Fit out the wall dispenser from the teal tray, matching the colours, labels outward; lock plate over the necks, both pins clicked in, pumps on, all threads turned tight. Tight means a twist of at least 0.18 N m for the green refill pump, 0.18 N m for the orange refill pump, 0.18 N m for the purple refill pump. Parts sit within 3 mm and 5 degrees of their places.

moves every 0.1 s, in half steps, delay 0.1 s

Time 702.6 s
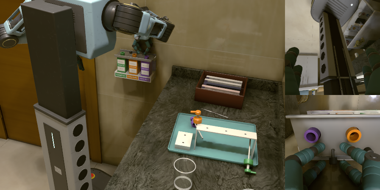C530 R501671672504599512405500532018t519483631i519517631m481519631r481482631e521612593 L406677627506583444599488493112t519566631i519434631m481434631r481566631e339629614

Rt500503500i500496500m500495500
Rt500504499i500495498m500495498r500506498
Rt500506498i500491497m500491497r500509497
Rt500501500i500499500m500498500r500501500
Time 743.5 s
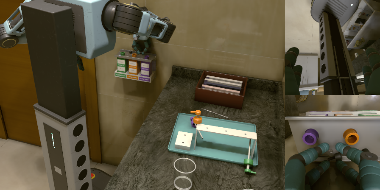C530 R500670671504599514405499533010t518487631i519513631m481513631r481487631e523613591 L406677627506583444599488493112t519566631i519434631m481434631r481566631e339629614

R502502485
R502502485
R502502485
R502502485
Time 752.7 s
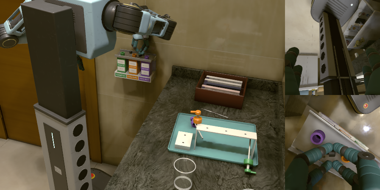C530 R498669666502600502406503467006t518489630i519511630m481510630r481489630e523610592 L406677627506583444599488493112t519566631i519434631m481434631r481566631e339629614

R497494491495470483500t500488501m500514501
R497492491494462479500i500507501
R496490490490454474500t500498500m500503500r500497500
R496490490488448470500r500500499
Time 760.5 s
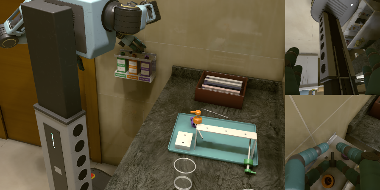C530 R499664667571566523524508403012t518486631i519514631m481513631r481487630e508597604 L406677627506583444599488493112t519566631i519434631m481434631r481566631e339629614

R499488487548546537500
R499492487552552541500
R499494487554556543500
R499496487554556543500
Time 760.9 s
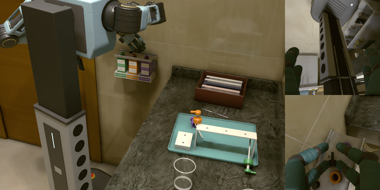C530 R498663666562574525493537407012t518486631i519514631m481513631r481487630e515598601 L406677627506583444599488493112t519566631i519434631m481434631r481566631e339629614

R500498489552558544500
R502500490552558544500
R503502494551558546500
R503504497549560547500
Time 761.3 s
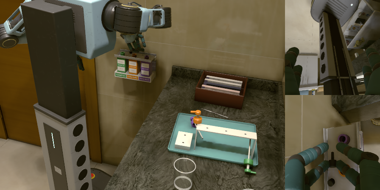C530 R498663665553580528461553425012t518486631i519514631m481513631r481487630e522602596 L406677627507583444599488493112t519566631i519434631m481434631r481566631e339629614

R504506499549560547500
R503506500548560548500
R504508502548560548500
R504510502546560550500
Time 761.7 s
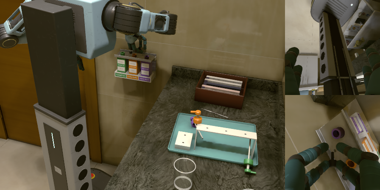C530 R498664665542584534428554457012t518486631i519514631m481513631r481487630e527607591 L406677627507583444599488493112t519566631i519434631m481434631r481566631e339629614

R504510502545560551500
R507510504543560552500
R507510507543558552500
R507510507543558552500
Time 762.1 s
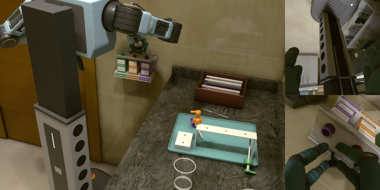C530 R499666667529585544406533499012t518486631i519514631m481513631r481487630e530614584 L406677627506583444599488493112t519566631i519434631m481434631r481566631e339629614

R507508507543556552500
R507508504541550549500
R507506502537540542500
R506504500524526529500
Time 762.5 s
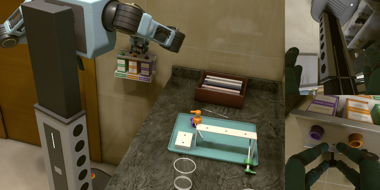C530 R500667668521581555404506529012t518486631i519514631m481513631r481487630e532621577 L406677627506583444599488493112t519566631i519434631m481434631r481566631e339629614

hold
R501500499
hold
hold
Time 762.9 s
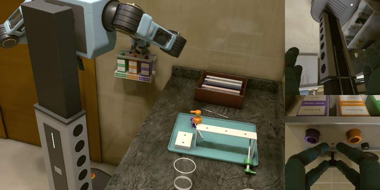C530 R500668669520580557405500532012t518486631i519514631m481513631r481487630e533623574 L406677627506583444599488493112t519566631i519434631m481434631r481566631e339629614

hold
R501500499494500503500
R503500503486500505500
R504500504477500508500
R503502506473500509500
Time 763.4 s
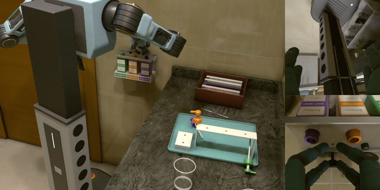C530 R500668669518583552405500533012t518486631i519514631m481513631r481487630e532622576 L406677627506583444599488493112t519566631i519434631m481434631r481566631e339629614

R501504504471500510500
R501504504473500509500
R501506504476500509500
R501506504477500508500
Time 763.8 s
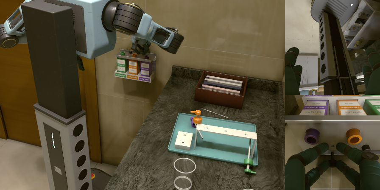C530 R500669670514590541405500533012t518486631i519514631m481513631r481487630e529620581 L406677627506583444599488493112t519566631i519434631m481434631r481566631e339629614

R503506503483500508500
R501506501487500504500
hold
hold
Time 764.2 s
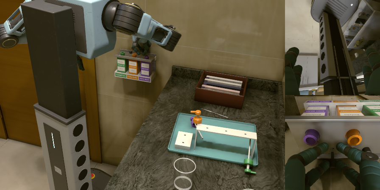C530 R500670670511594532405500532012t518486631i519514631m481513631r481487630e527619584 L406677627506583444599488493112t519566631i519434631m481434631r481566631e339629614

hold
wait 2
R500500497
R500502497
R500504494
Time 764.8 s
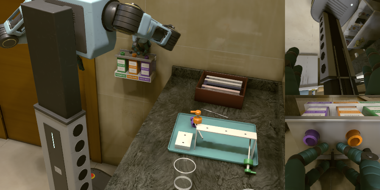C530 R500671670511594531405500533012t518486631i519514631m481513631r481487630e527619584 L406677627506583444599488493112t519566631i519434631m481434631r481566631e339629614

hold
R500502494
R499502496
R500502497
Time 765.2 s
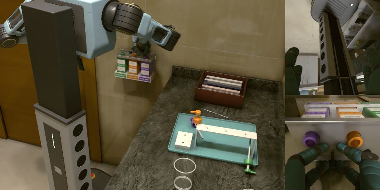C530 R500671670511594531405500533012t518486631i519514631m481513631r481487630e527619584 L406677627506583444599488493112t519566631i519434631m481434631r481566631e339629614

R500502497
R500504497
hold
R500502494
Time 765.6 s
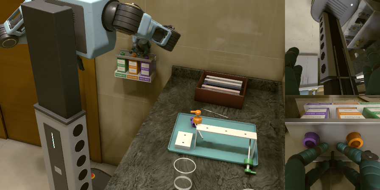C530 R500672670511594531405500533012t518486631i519514631m481513631r481487630e527619584 L406677627506583444599488493112t519566631i519434631m481434631r481566631e339629614

hold
hold
R500500497
Rt501498500
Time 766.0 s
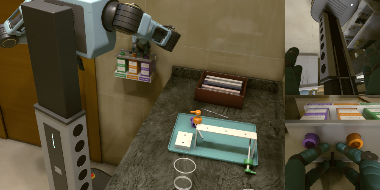C530 R500672670511594531405501533010t518487631i519513631m481513631r481487630e527619583 L406677627506583444599488493112t519566631i519434631m481434631r481566631e339629614

Rt501497501i500501501
Rt501496501i500502501
Ri500503501
Rt500503501i500497501
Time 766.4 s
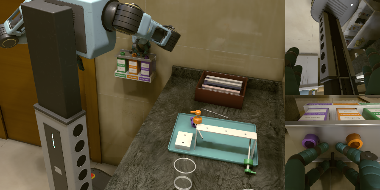C530 R500672670511594531405501532011t519486631i519513631m481513631r481487630e527619584 L406677627506583444599488493112t519566631i519434631m481434631r481566631e339629614

Rt499508501i500494501
Rt499512500i500491500
Rt499512499i500491499
Rt499508498i500493498
Rt500500498i500496497
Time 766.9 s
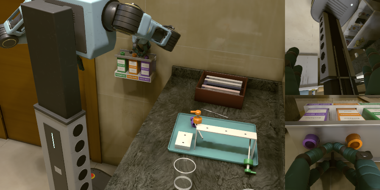C530 R500672670511594531405500533000t518496632i519508632m481513631r481487630e527619584 L406677627506583444599488493112t519566631i519434631m481434631r481566631e339629614

hold
hold
hold
hold
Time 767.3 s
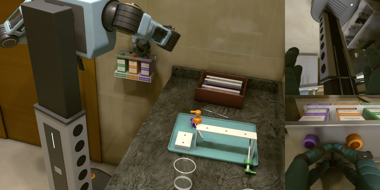C530 R500672670511594531405500533000t518494631i519507631m481513631r481487630e527619583 L406677627506583444599488493112t519566631i519434631m481434631r481566631e339629614

hold
R500500494499500501500
R500500494497500503500
R499498493494500503500
R497498491494500503500
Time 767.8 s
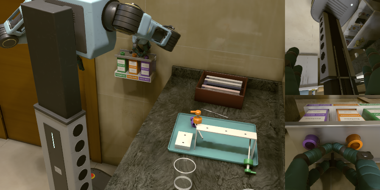C530 R500672669510595529405500533000t518494631i519507631m481513631r481487630e527619584 L406677627506583444599488493112t519566631i519434631m481434631r481566631e339629614

R497498491494500503500
R497498491494500503500
R497498491494500503500
R499498490493500501500
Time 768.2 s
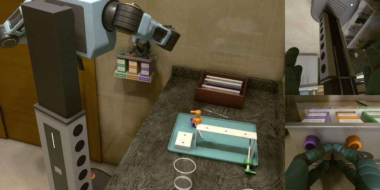C530 R500672669509596527405500533000t518493631i519507631m481513631r481487630e527619584 L406677627506583444599488493112t519566631i519434631m481434631r481566631e339629614

R498498489493500501500
R499498490494500503500
R499498493
hold
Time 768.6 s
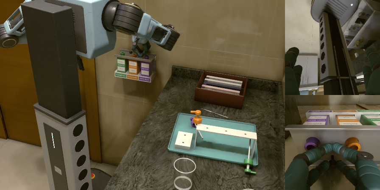C530 R499672668508597524405500532000t518493631i519507631m481513630r481488630e526619585 L406677627506583444599488493112t519566631i519434631m481434631r481566631e339629614

hold
hold
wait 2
R500500500
hold
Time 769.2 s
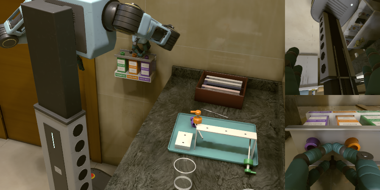C530 R499672668508597523405500533000t518493631i519507631m481513630r481488630e526619585 L406677627506583444599488493112t519566631i519434631m481434631r481566631e339629614

R501498501501500499500
hold
hold
hold
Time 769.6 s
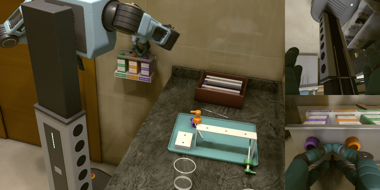C530 R499672668508597524405500533000t518493631i519507631m481513630r481488630e526618585 L406677627506583444599488493112t519566631i519434631m481434631r481566631e339629614

hold
hold
R501500499503500500500
R501500499504500499500
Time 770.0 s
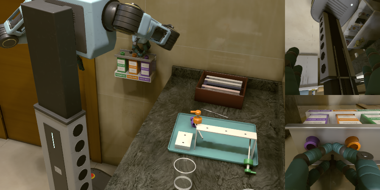C530 R499672668508597524405500533000t518493631i519507631m481513630r481488630e526618585 L406677627506583444599488493112t519566631i519434631m481434631r481566631e339629614

R501500499506500497500
R501500499506500497500
R500500500506500497500
R500500500506500497500
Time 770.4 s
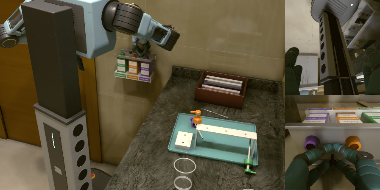C530 R500672669510596527405500533000t518493631i519507631m481513630r481488630e526619584 L406677627506583444599488493112t519566631i519434631m481434631r481566631e339629614

R500500500504500499500
hold
hold
hold
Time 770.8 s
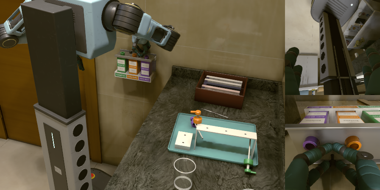C530 R500672669510595529405500533000t518493631i519507631m481513630r481488630e527619584 L406677627506583444599488493112t519566631i519434631m481434631r481566631e339629614

hold
R500500494
R500502494
R500504494499500501500
R500504494
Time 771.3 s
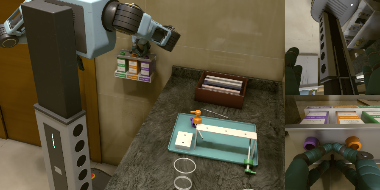C530 R500672669510595528405500533000t518494631i519507630m481513630r481488630e527619584 L406677627506583444599488493112t519566631i519434631m481434631r481566631e339629614

R500504494496500501500
R500506494494500503500
R500506494491500503500t501495500i500503500
R500506494491500503500t501494501i500503501
